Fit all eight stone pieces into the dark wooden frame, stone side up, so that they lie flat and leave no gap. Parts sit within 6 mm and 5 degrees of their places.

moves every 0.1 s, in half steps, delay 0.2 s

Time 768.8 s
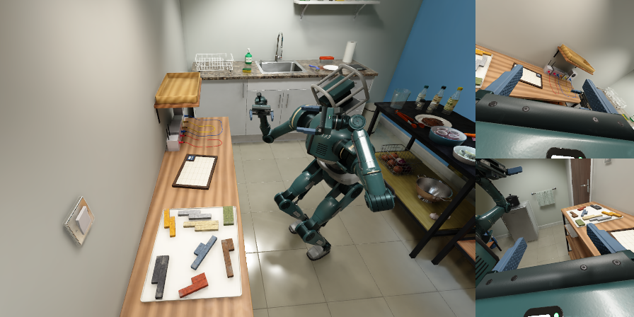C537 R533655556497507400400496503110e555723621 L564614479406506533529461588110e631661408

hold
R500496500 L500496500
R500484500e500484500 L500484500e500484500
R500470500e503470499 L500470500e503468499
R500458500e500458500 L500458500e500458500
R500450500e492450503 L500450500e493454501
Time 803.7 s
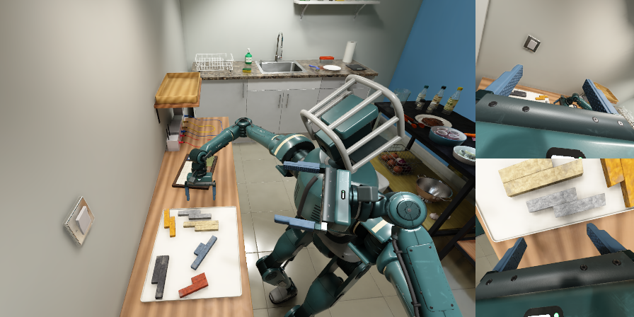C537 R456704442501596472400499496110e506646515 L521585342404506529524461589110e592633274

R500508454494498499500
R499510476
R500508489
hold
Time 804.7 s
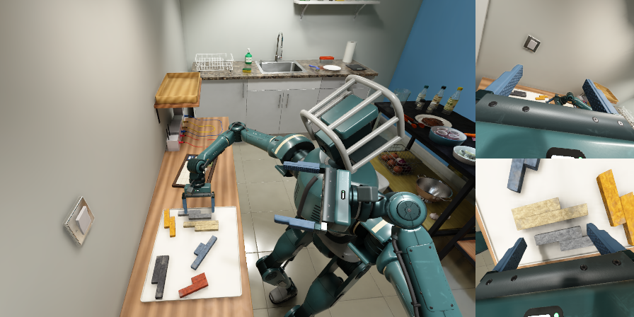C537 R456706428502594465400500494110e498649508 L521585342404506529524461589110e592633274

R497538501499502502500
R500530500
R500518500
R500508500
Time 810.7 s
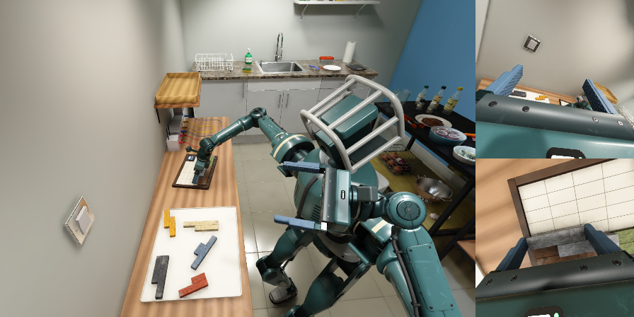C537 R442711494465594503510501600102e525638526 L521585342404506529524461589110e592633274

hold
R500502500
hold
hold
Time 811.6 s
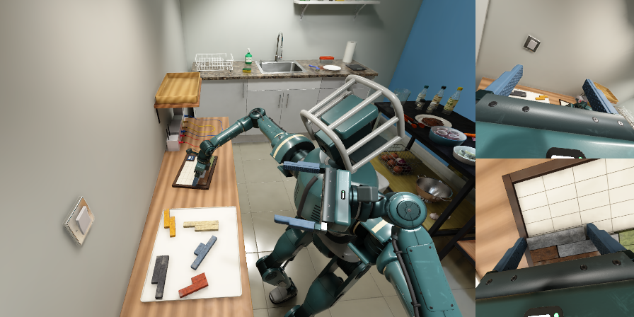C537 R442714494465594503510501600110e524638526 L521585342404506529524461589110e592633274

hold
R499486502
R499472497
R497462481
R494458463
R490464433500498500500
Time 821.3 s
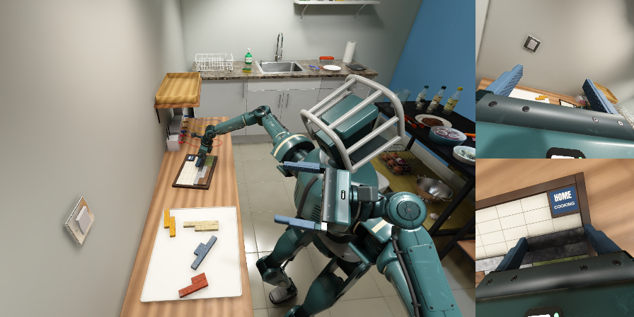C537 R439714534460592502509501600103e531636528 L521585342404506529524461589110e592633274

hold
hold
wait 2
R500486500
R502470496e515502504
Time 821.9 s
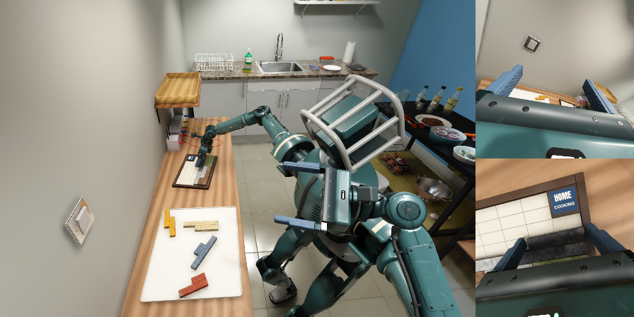C537 R439714534460592502509501600110e531636528 L521585342404506529524461589110e592633274

R505458478500496500500
R509458454500488500500
R512468431501476498500
R514480417501468498500
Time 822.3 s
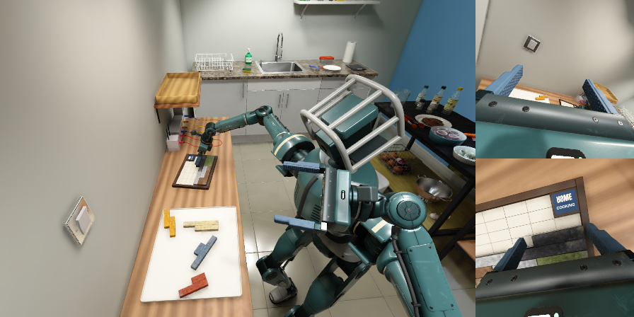C537 R440709533460592502509501600110e534636529 L521585342404506529524461589110e592633274

R516492411501462498500
R519498410498462499500
R517500409498462499500
R516500411501462498500
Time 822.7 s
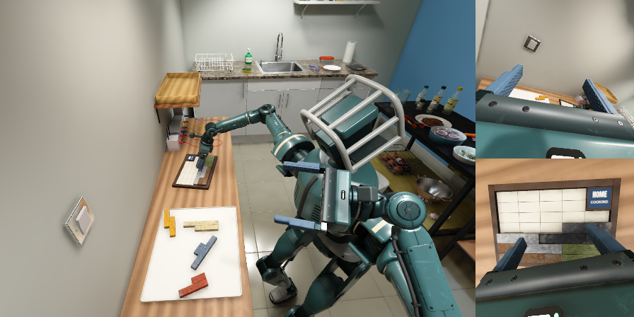C537 R443703515461592494485500599110e536634529 L521585342404506529524461589110e592633274

R519502410501460498500e490508498
R519500410498460499500e486514498
R518500412498462499500
R518500412501462498500
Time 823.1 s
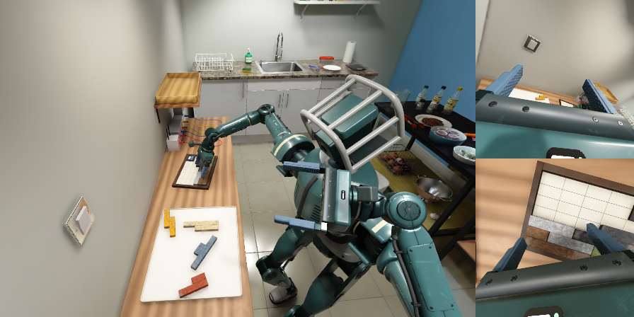C537 R447703495465592484457500590110e535635529 L521585342404506529524461589110e592633274

R520502413501462498500
R518500412501462498500
R518500412500462500500
R520502413500462500500
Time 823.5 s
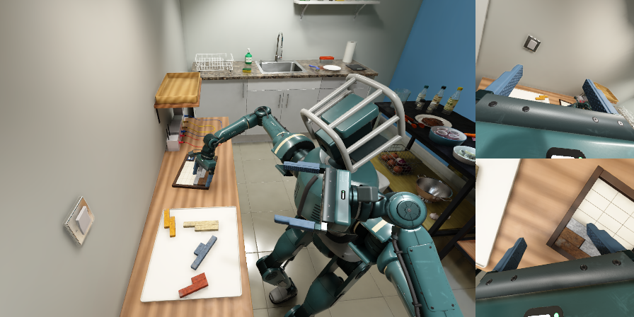C537 R451703476472593475433500574110e530637528 L521585342404506529524461589110e592633274

R520500413500462500500
R520500413501462498500
R520500413501462498500
R520500413500462500500
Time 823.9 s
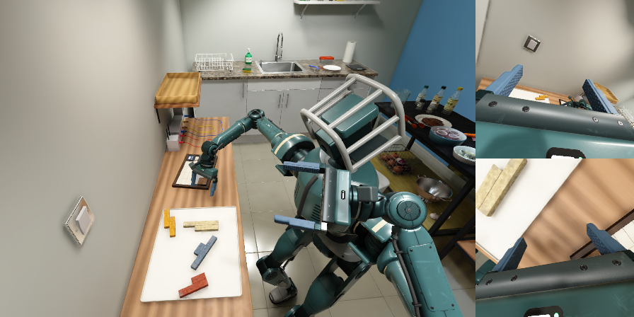C537 R456703457480593468414500552110e521640524 L521585342404506529524461589110e592632274

R520500413500462500500
R522500414500462500500
R520500413500462500500
R519500415500462500500
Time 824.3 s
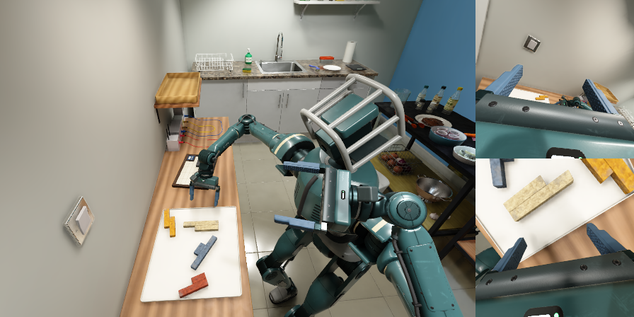C537 R460703438491593465403500525110e509644517 L521585342404506529524461589110e592632274

R517502420500470500500
R515504428500480500500
R510510450500490500500
R507514475
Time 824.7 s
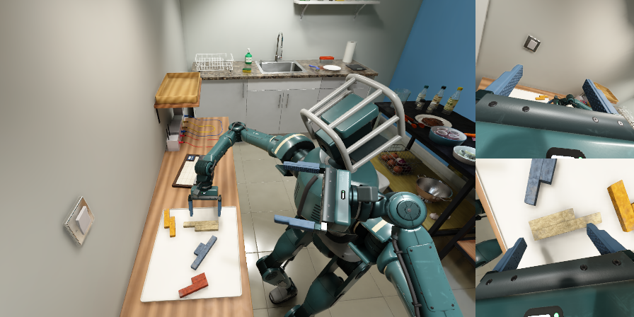C537 R465703419500593464400499498110e497649507 L521585342404506529524461589110e592632274

R504510491
hold
hold
hold
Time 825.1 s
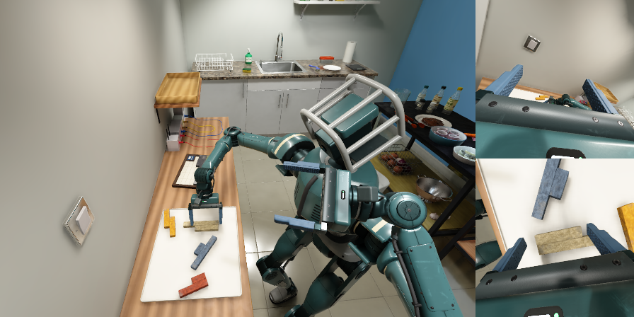C537 R466705412502593464400500494110e493652501 L521585342404506529524461589110e592632274

R497510501
R495522502
R495534502
R497538501e497504497
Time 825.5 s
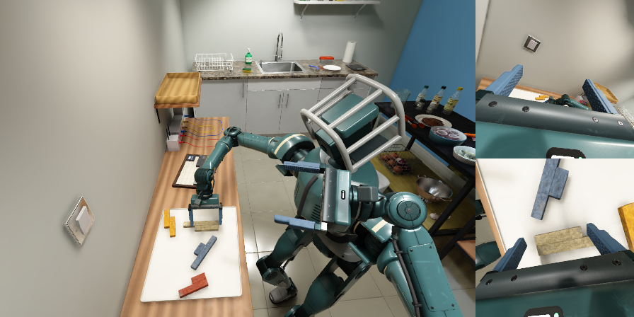C537 R466707412502593464400499494110e493652501 L521585342404506529524461589110e592632274

R500530500
R500518500
hold
hold
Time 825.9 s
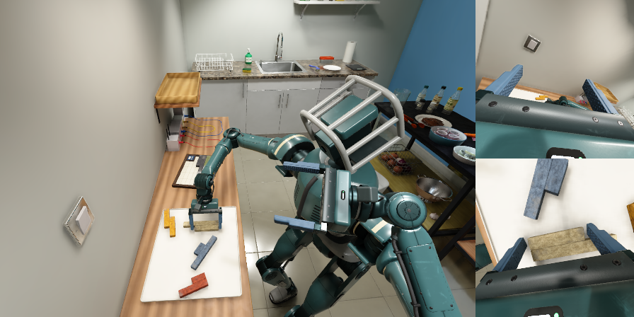C537 R465714412502593464400500494110e493653501 L521585342404506529524461589110e592633274

R500500500500500500484
hold
hold
hold
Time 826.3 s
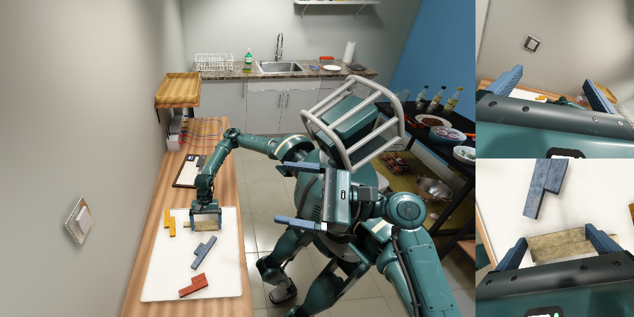C537 R465714412502593464400500494103e493653501 L521585342404506529524461589110e592633274

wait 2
R500486500
R499470502
R493456512500504500500
R488452523500510500500
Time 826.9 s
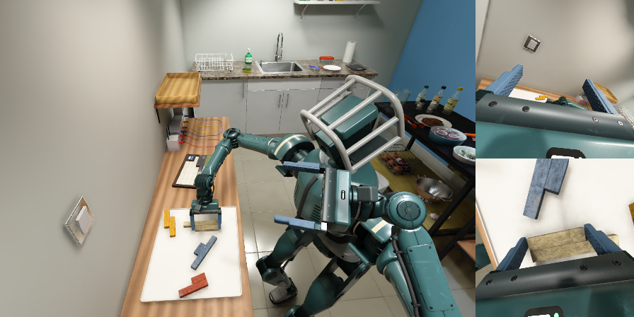C537 R466714412502593464400500494103e493653501 L521585342404506529524461589110e592633274

R483462540500520500500
R478476551500530500500
R474488556500536500500
R473494558502538501500
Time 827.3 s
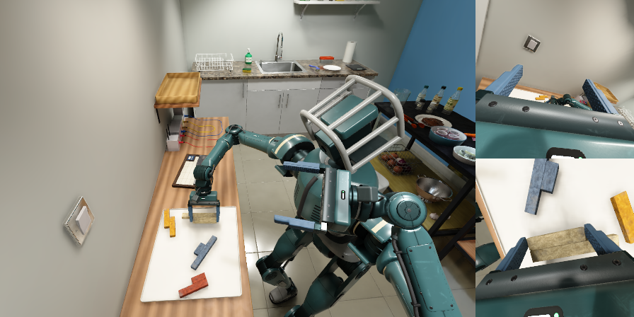C537 R463705417499593464400500502103e495650505 L521585342404506529524461589110e592633274

R472496560502538501500
R472498560500538500500
R474500561500538500500
R474500561500538500500
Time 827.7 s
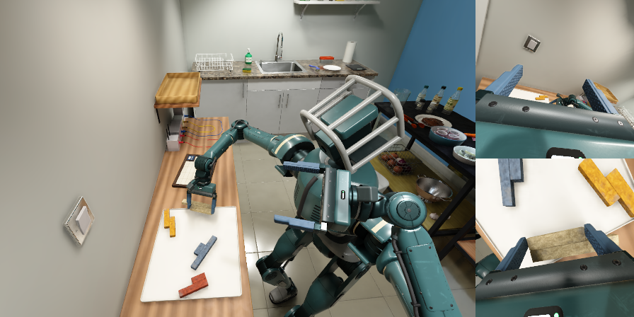C537 R457703430489593466404500530103e503647512 L521585342404506529524461589110e592633274

R474498561500538500500
R474498561502538501500
R474500561502538501500
R474500561500538500500
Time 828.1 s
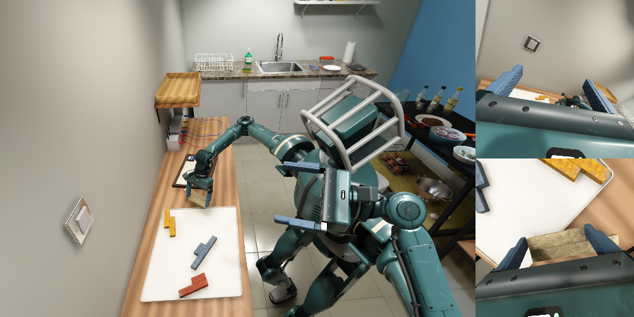C537 R451703443480593470417500556103e509645518 L521585342404506529524461589110e592633274

R474498561500538500500
R474498561500538500500
R474500561500538500500
R475500563500538500500
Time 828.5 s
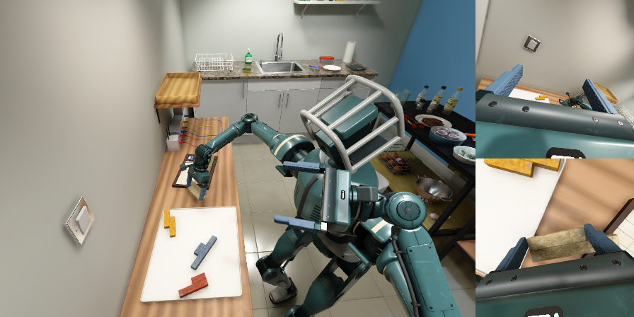C537 R446703456472593477437500577103e514643521 L521585342404506529524461589110e592633274

R476498561502538501500
R476498561502538501500
R476498561500538500500
R476498561500538500500
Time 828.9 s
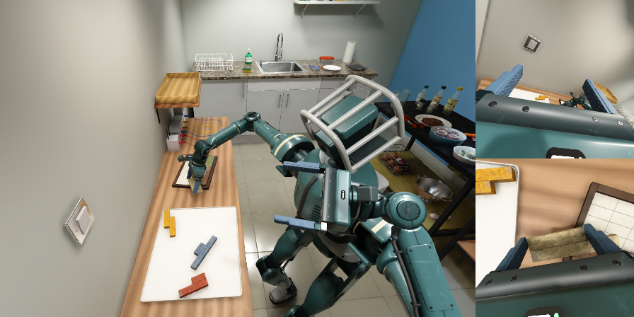C537 R440703470467593486462501592103e517642523 L521585342404506529524461589110e592633274

R476500561500538500500
R476502561501538503500
R477506558501532503500
R482512553500524500500
